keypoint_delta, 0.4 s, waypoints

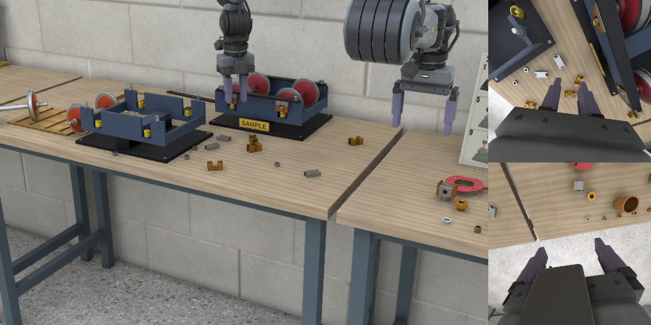R 363 428 1211, 0 100 0, 88 0 -48, 94. L -25 510 1671, 0 100 0, 94 0 35, 33. Base. Camera 638, 0 39 92, 100 0 0

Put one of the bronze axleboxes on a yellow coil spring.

R500500500 L547557478502501490497500507 B500500500
